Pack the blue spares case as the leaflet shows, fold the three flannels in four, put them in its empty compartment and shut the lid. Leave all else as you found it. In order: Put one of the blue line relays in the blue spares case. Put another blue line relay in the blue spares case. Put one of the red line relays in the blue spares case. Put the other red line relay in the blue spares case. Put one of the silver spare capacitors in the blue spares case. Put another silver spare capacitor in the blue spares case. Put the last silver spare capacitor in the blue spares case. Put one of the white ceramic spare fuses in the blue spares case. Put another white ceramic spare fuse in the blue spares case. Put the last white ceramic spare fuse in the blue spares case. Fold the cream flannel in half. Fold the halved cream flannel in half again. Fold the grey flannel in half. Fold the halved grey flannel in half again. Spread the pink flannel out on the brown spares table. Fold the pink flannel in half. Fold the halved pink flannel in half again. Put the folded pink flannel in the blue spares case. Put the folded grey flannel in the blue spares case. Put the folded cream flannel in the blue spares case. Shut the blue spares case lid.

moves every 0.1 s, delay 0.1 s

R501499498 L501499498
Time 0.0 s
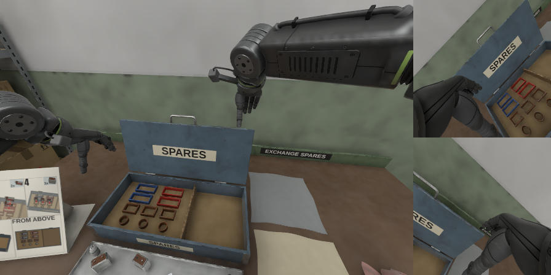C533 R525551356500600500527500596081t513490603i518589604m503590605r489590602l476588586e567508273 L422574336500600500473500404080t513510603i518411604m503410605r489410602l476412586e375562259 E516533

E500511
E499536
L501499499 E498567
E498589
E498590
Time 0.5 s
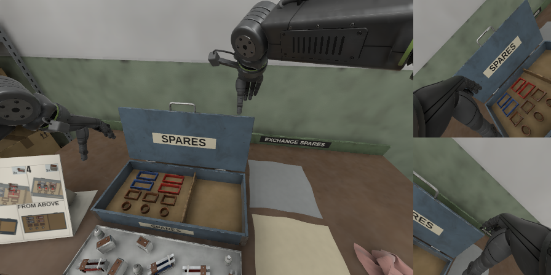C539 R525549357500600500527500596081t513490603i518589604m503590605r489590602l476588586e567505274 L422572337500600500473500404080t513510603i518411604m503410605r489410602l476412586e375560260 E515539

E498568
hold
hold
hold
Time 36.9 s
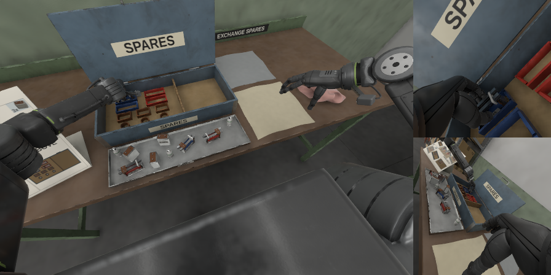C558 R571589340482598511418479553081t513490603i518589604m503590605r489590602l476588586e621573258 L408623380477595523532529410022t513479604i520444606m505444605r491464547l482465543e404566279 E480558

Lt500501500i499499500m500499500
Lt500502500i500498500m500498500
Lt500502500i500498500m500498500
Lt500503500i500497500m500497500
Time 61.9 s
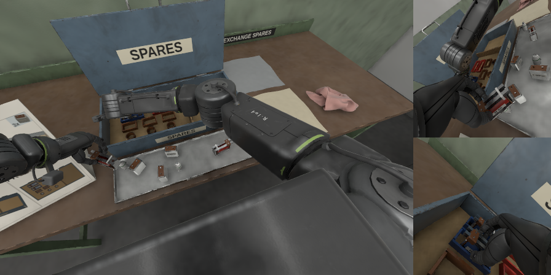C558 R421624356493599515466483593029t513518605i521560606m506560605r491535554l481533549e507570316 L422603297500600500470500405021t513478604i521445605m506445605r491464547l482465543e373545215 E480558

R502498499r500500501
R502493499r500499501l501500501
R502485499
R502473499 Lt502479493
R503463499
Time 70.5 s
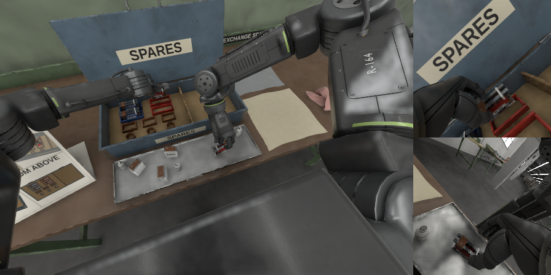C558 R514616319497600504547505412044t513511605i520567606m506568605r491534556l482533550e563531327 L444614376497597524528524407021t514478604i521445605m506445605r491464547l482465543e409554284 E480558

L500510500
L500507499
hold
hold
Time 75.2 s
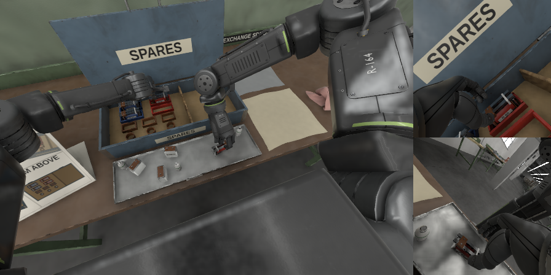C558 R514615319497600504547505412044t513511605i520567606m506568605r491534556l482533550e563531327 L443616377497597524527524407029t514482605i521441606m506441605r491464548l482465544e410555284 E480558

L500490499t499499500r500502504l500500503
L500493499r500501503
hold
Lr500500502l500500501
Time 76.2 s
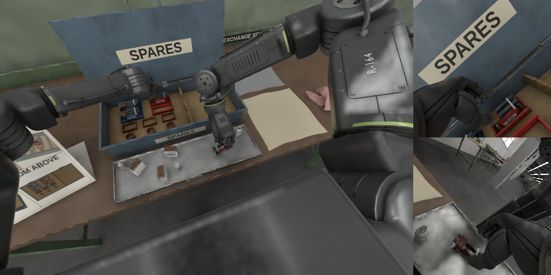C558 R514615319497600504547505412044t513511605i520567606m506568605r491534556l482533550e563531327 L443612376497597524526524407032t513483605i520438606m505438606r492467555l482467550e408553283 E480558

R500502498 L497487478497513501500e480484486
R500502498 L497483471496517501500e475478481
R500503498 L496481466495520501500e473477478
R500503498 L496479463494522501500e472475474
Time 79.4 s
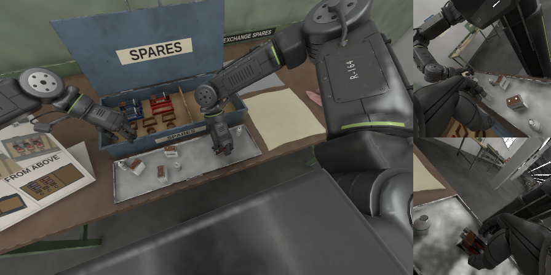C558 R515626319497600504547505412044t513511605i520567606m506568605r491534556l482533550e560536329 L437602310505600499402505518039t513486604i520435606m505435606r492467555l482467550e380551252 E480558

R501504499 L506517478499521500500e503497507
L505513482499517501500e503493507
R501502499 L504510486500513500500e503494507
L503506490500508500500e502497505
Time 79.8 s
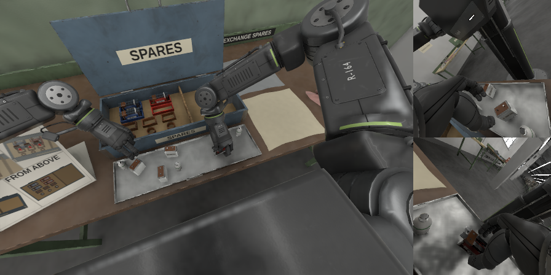C558 R515628319497600504547505412044t513511605i520567606m506568605r491534556l482533550e559537329 L439609302505600498409506542039t513486604i520435606m505435606r492467555l482467550e380551253 E480558

R500500499 Le502498504
hold
L500500499
hold
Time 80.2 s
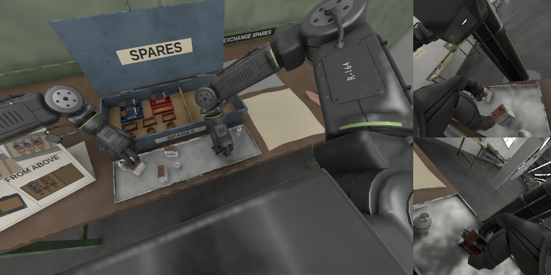C558 R515628319497600504547505412044t513511605i520567606m506568605r491534556l482533550e559538329 L439610300505600497412506548039t513486604i520435606m505435606r492467555l482467550e381550254 E480558

hold
hold
hold
L501500499
L502500500
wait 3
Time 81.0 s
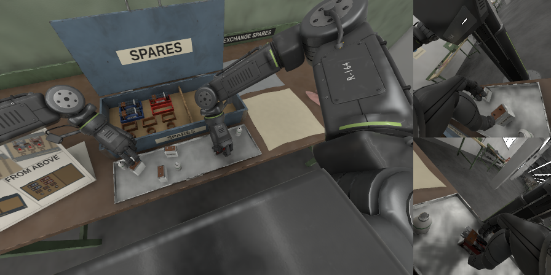C558 R514628319497600504547505412044t513511605i520567606m506568605r491534556l482533550e559538329 L439610300505600497412506548039t513486604i520435606m505435606r492467555l482467550e381550254 E480558

hold
Rt500506500i500494500m500495500
hold
Rt500506500i500494500m500495500
Rt500505500i500493500m500495500
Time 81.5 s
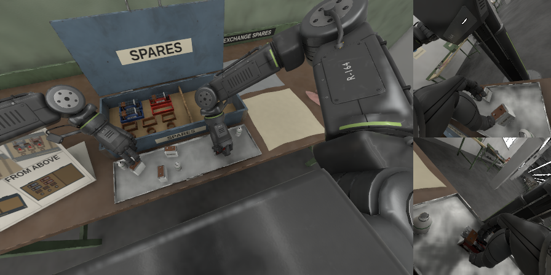C558 R514628319497600504547505412035t513515605i520562606m506564605r491534556l482533550e559538329 L439610300505600497412506548039t513486604i520435606m505435606r492467555l482467550e381550254 E480558

Rt500505500i500492500m500495500
Rt500504500i500492500m500494500
Rt500505500i500492499m500494500
Rt499500500i500498499m500494500
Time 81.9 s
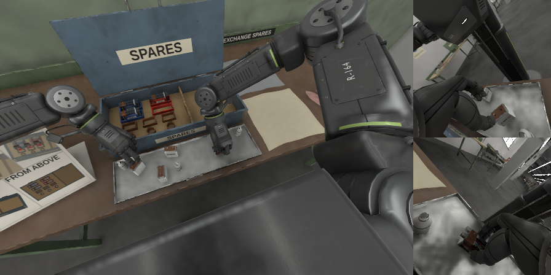C558 R514628319497600504547505412025t513519605i520555606m506557606r491534556l482533550e559538329 L439610300505600497412506548039t513486604i520435606m505435606r492467555l482467550e381550254 E480558

Rm500494500
Rt500507499i500495499m500498499
Rt501516496i499491498m499496498r500500498l500500499
Rt502524493i498488497m499493496l500500498
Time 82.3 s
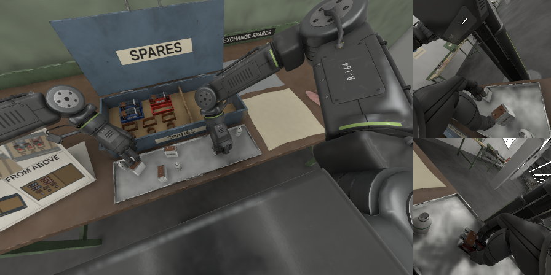C558 R514628319497600504547505412022t512519605i520553606m505554606r491534555l482533550e559538329 L439610300505600497412506548039t513486604i520435606m505435606r492467555l482467550e381550254 E480558

Rt503525492i498487496m499491496r500500497
Rl501500498
Rt503523493m500490496r500500498l501500498
Rr500500498
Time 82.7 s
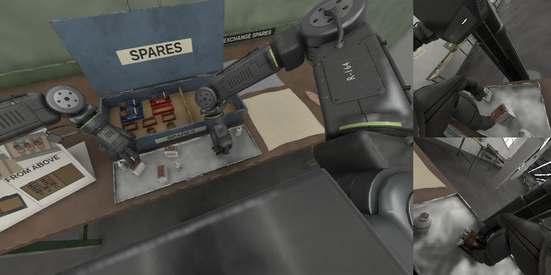C558 R514628319497600504547505412021t512520605i521553606m505554605r491534552l482533547e559538329 L439610300505600497412506548039t513486604i520435606m505435606r492467555l482467550e381550254 E480558

hold
Rr500500498l500500498
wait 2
R501500499t504523493r500501498l500501498
hold
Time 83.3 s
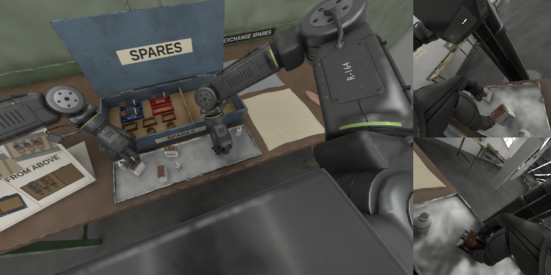C558 R514628319497600504547505412021t512520605i521553606m506554605r492533550l482533545e559538329 L439610300505600497412506548039t513486604i520435606m505435606r492467555l482467550e381550254 E480558

R502500499
hold
Rr500501499l500501499
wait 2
R500492500500501500500 L500500499
R501482499r500501499
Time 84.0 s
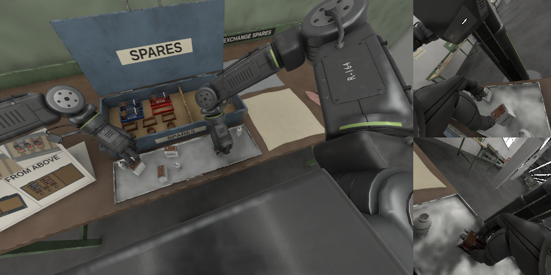C558 R515628319497600504547505412021t512520605i521553606m506554605r492535547l482535542e560537329 L439610300505600497412506548039t513486604i520435606m505435606r492467555l482467550e381550254 E480558

R501467499500502500500 L500501499
R501456499500503500500e513476492 L501501499
R499448501500505500500e513473490 L501502498
R497448503500508500500e511474490 L501503499
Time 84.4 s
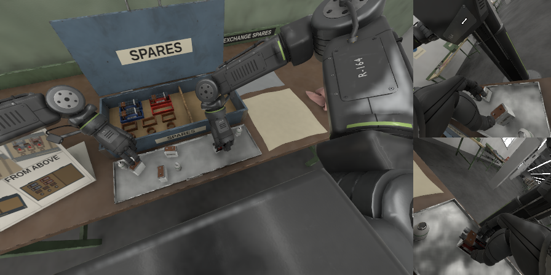C558 R515619319497600504546505411021t513520605i521553606m506554605r492536547l482535542e563533328 L439611300505600497412506548039t513486604i520435606m505435606r492467555l482467550e381550254 E480558

R495460506499513500500 L500503499
R493475507499518500500 L500503499
R492487509499522500500 L500503499
R491492511499523500500 L500503499
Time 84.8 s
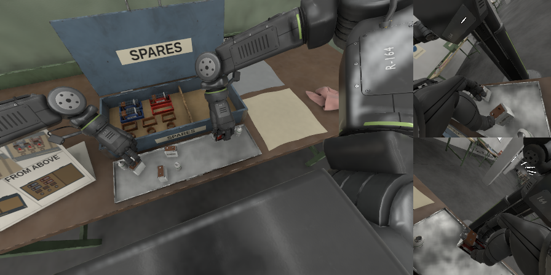C558 R513605321498600504534505406021t513520605i521553606m506554605r492536547l482535542e567526325 L439612300505600497412506548039t513486604i520435606m505435606r492467555l482467550e381551254 E480558

R490494511499524500500e502502500 L500503499
R490495511499524500500e501501500 L500503499
R489495511499524500500e501501500 L500503499
R490495511499524500500t504523493i497486495m499491496e503503500 L500503499
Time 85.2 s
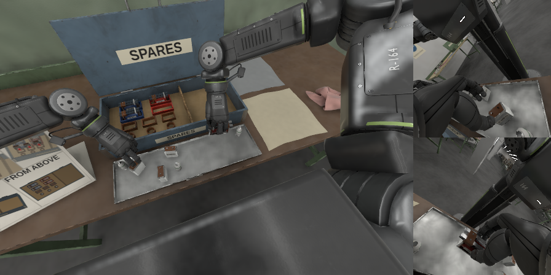C558 R510603324499600503508504400021t513520605i521553606m506554605r492536547l482535542e568527324 L439613300505600497412506548039t513486604i520435606m505435606r492467555l482467550e381551254 E480558

R489495512499524500500e505505500 L501503499
R490495512499524501500e507510501 L501503499
R490494512499524501500e509509500 L501503499
R490494511499523501500e509510500 L500503499
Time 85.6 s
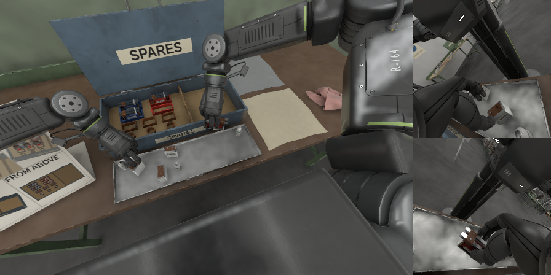C558 R506602328500600502481502402021t513520605i520553606m505554605r492536547l482535542e570528324 L439614300505600497412506548039t513486604i520435606m505435606r492467555l482467550e381552254 E480558

R489494512499524500500e507512501 L500503499
R487494512499523500500e507513501 L500503498
R486495513499524500500e506516502 L500503499
R486496512499524501500e506513501 L500503499
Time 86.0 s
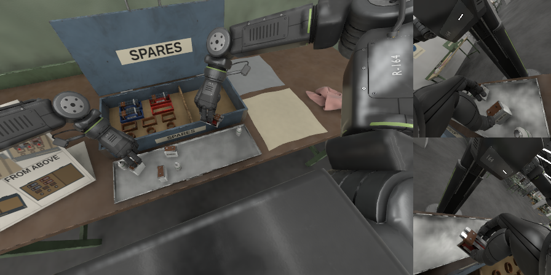C558 R502600333500600501452501412021t514520605i520553606m505554605r492536547l482535542e573532324 L439615300505600497412506548039t513486604i520435606m505435606r492467555l482467550e381553254 E480558

R486497510499524501500e507512500 L500503499
R487498509500524501500e507508499 L500503499
R486498508500524502500e505504499 L500503499
R485498508500524502500 L500503499
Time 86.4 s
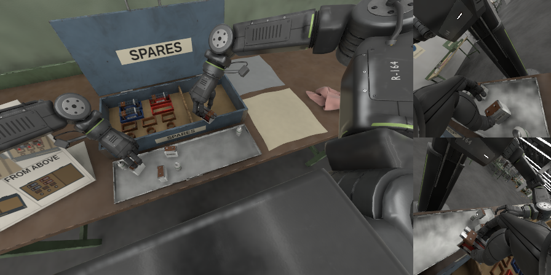C558 R497599337500600500430500429021t514520605i520553606m505554605r492536547l482535542e576535324 L439617300505600497412506548039t513486604i520435606m505435606r492467555l482467550e381553254 E480558

R484498508500524502500 L500503499
R483499509500523501500t502523493 L500503499
R483499509500523501500e498502501 L500503499
R483499509500523501500 L501503499
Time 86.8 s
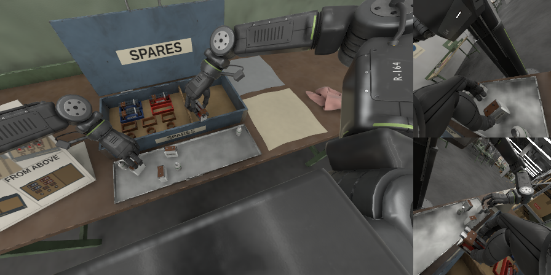C558 R492599340498600500413498450021t513520605i520553606m505554605r492536547l482535542e576535324 L439618300505600497412506548039t513486604i520435606m505435606r492467555l482467550e381554255 E480558

R483499509500524502500 L501503499
R482499509500524502500 L501502499
R482499509500524502500 L500503498
R482498509501524502500 L500503498
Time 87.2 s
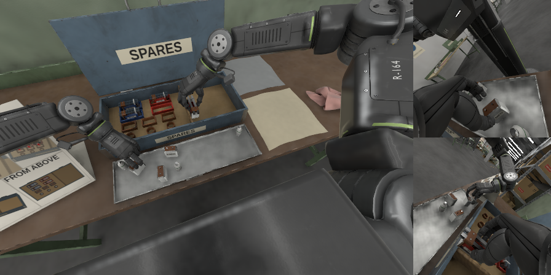C558 R487599343497600500404497472021t513520605i520553606m505554605r492536547l482535542e575534324 L439618300505600497412506548039t513486604i520435606m505435606r492467555l482467550e381554255 E480558

R483499509501524501500 L500503499
R483498508501524501500e481482501 L500502499
R483499509500524501500e480480500 L501502499
R482499509500524502500e476480500 L501503499
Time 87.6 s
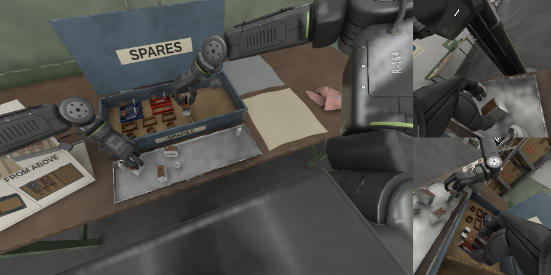C558 R480599347496600501400496502021t513520605i520553606m505554605r492536547l482535542e569527324 L439620300505600497412506548039t513486604i520435606m505435606r492467555l482467550e381555255 E480558

R482499509500524502500e471476498 L501503499
R482499508500524502500t501523493e465472496 L500503499
R484499507500524501500e461469493 L500503499
R486499506500524501500e464475493 L500503499
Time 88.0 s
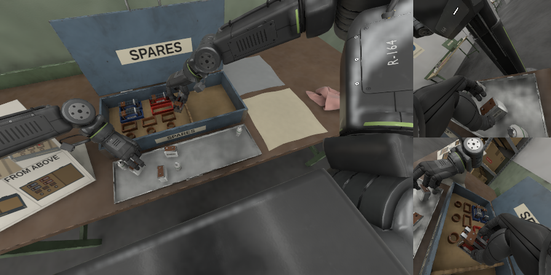C558 R475599350495600502404494526021t513520605i520553606m505554605r492536547l482535542e562521324 L439621300505600497412506548039t513486604i520435606m505435606r492467555l482467550e381555255 E480558

R486499506500524501500e475492499 L501503499
R485501508500524501500e486511506 L501503499
R481504511500524501500e489525512 L501503499
R479506514501524502500e486531514 L501503500
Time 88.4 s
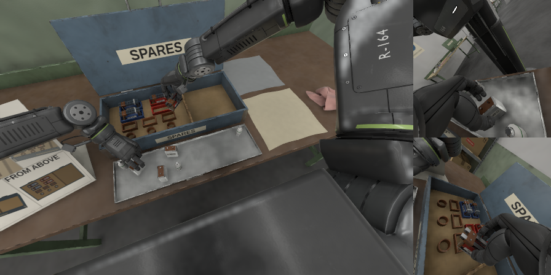C558 R470600352495600503414494550021t512520605i520553606m505554605r492536547l482535542e553516323 L439622300505600497412506548039t513486604i520435606m505435606r492467555l482467550e382556255 E480558

R478508514501525502500e483534514 L500503500
R479508513501525501500e480533512 L500503499
R481509511501525501500e474526508
R482509510501524501500 L501502499
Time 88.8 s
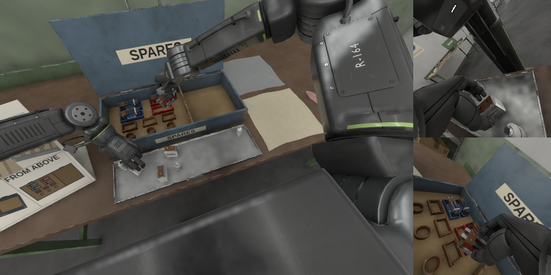C558 R463602357495600505431493572021t512520605i520553606m505554605r492536547l482535542e548526327 L439623300505600497412506548039t513486604i520435606m505435606r492467555l482467550e382556255 E480558

R483509510501524501500 L501502499
R484509509501523501500 L501503499
R485512510501519500500 L501503499
R487516510501515500500t504523493
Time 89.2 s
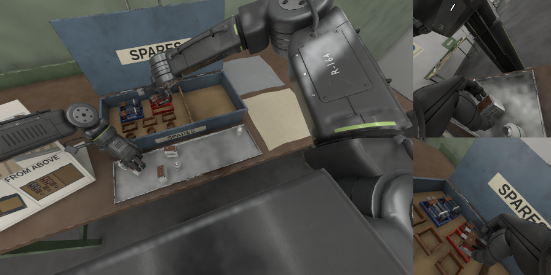C558 R456606361496600507456492589021t512520605i520553606m505554605r492536547l482535542e536533328 L439625299505600497412506548039t513486604i520435606m505435606r492467555l482467550e382557255 E480558

R489519509501510500500e481529502 L501502499
R493519507501507500500e489532503
R496514504
hold
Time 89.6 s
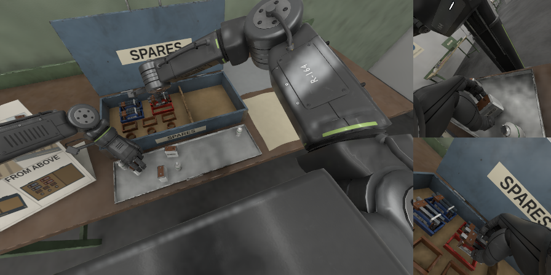C558 R452612365497600508467491594021t513520605i520553606m505554605r492536547l482535542e531542329 L439626299505600497412506548039t513486604i520435606m505435606r492467555l482467550e382557256 E480558

hold
hold
hold
hold
R502500500500500501500
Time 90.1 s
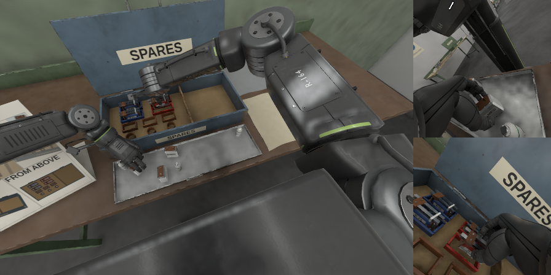C558 R452614365497600509467491594021t513520605i520553606m505554605r492536547l482535542e531542329 L439626299505600497412506548039t513486604i520435606m505435606r492467555l482467550e382557256 E480558

R502502501
R501505501499501502500
R501508502499501502500
R501509502499501503500
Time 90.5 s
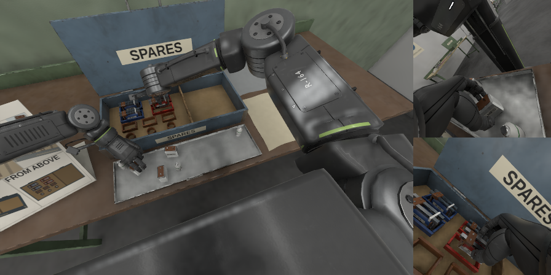C558 R452615366496600508468491594021t513520605i520553606m505554605r492536547l482535542e531544329 L439626299505600497412506548039t513486604i520435606m505435606r492467555l482467550e382557256 E480558

R501509502500501503500
R501507501
R501505501500501502500
hold
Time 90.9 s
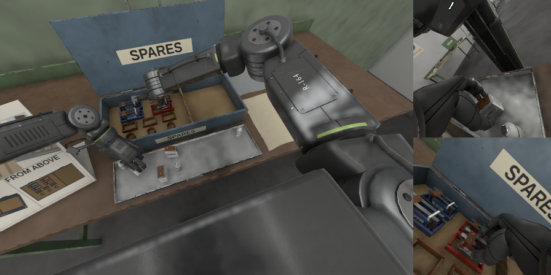C558 R452618366493599508469491595021t513520605i520553606m505554605r492536547l482535542e531546329 L439626299505600497412506548039t513486604i520435606m505435606r492467555l482467550e382557255 E480558

hold
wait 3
R501500499
R501501499
R501502499
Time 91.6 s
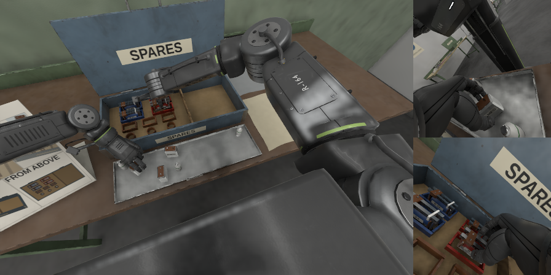C558 R452619367493599507469491595021t513520605i520553606m505554605r492536547l482535542e532547329 L439626299505600497412506548039t513486604i520435606m505435606r492467555l482467550e382557255 E480558

R501502499
R501503499
R501504499e502508500
R501504499e502512501
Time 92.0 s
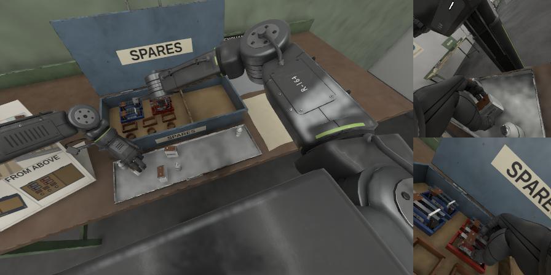C558 R452620366493599507469491595021t513520605i520553606m505554605r492536547l482535542e531547329 L439626299505600497412506548039t513486604i520435606m505435606r492467555l482467550e382557255 E480558

R502504499e501511501
R501504499e500510500
R501505499e498508500
R500506499e497505500
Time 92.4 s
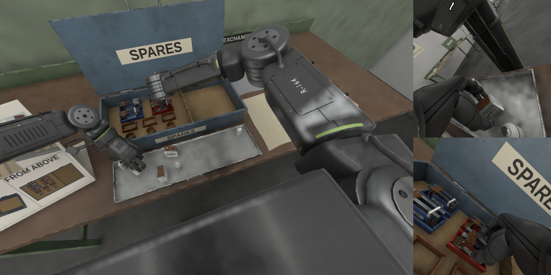C558 R452621367493599508470491595021t512520605i520553606m505554605r492536547l482535542e532550329 L439625299505600497412506548039t513486604i520435606m505435606r492467555l482467550e382557256 E480558

R500498499
hold
hold
Rt502523493m500492497
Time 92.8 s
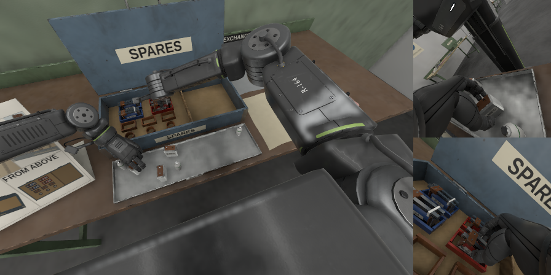C558 R452620367493599507470491595021t512520605i520553606m505554605r492536547l482535542e532549329 L439624299505600497412506548039t513486604i520435606m505435606r492467555l482467550e382557255 E480558

hold
hold
R500499498
R500498498
R500497498
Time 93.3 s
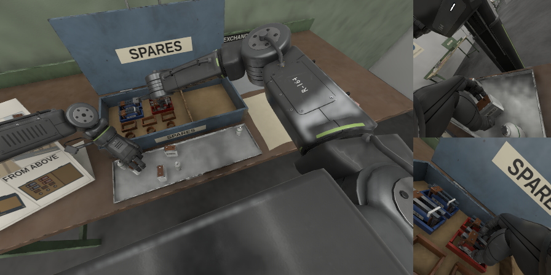C558 R452620367493599507470491595021t512520605i520553606m505554605r492536547l482535542e532549329 L439624299505600497412506548039t513486604i520435606m505435606r492467555l482467550e382557255 E480558

R500496499
R500497499502500498500
R500498499503500497500
R500499499504500496500
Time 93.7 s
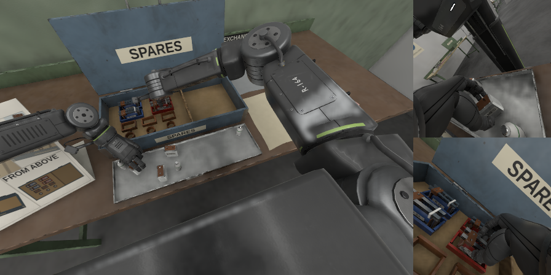C558 R452619366494599509469490595021t512520605i520553606m505554605r492536547l482535542e532548329 L439624299505600497412506548039t513486604i520435606m505435606r492467555l482467550e382557255 E480558

R501499499504500496500
R501499499503500497500
R501499499502500498500
hold
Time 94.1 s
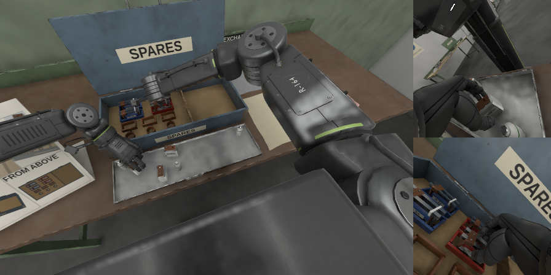C558 R452619367498599512469488594021t512520605i520553606m505554605r492536547l482535542e530548329 L439624299505600497412506548039t513486604i520435606m505435606r492467555l482467550e382557255 E480558

R501499499501500499500t504523493
hold
hold
hold
